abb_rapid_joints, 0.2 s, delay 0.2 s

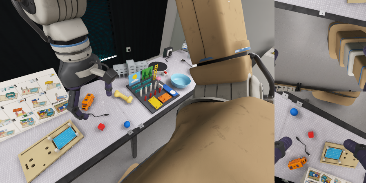R joints 145 17 -102 116 -69 48 92, 284 -132 1145, 0 0 -100, -18 98 0, 79, tips 0 -52 146, 0 44 147. L joints 144 32 -134 87 -84 43 -140, 404 357 1134, 0 0 -100, 0 -100 0, 126, tips 0 75 146, 0 -74 147. Torso joints 513. Base. Head -50 45. Camera 73 -61 1385, 45 -54 -71, -77 -64 0
T_ROB_R: MoveAbsJ [145.0,17.4,-102.2,115.9,-69.0,47.7,91.6], vmax, fine, tool0;
T_ROB_R: g_MoveTo 79.1;
T_ROB_R: Set_thumb [0.0,-51.7,146.2];
T_ROB_R: Set_index [0.0,44.1,146.8];
T_ROB_L: MoveAbsJ [143.7,32.2,-133.8,86.8,-83.8,42.7,-140.3], vmax, fine, tool0;
T_ROB_L: g_MoveTo 126.1;
T_ROB_L: Set_thumb [0.0,74.6,146.0];
T_ROB_L: Set_index [0.0,-74.0,146.6];
Set_torso [513.1];
Set_base [0.0,0.0,0.0];
Set_head [-49.9,44.9];

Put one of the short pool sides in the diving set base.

T_ROB_R: MoveAbsJ [141.6,33.3,-108.8,130.3,-70.3,38.0,79.5], vmax, fine, tool0;
T_ROB_R: g_MoveTo 49.5;
T_ROB_R: Set_thumb [0.0,-38.6,146.2];
T_ROB_R: Set_index [0.0,25.3,146.9];
T_ROB_L: MoveAbsJ [143.7,32.2,-133.8,86.9,-83.8,42.6,-140.2], vmax, fine, tool0;
Set_head [-49.8,44.9];
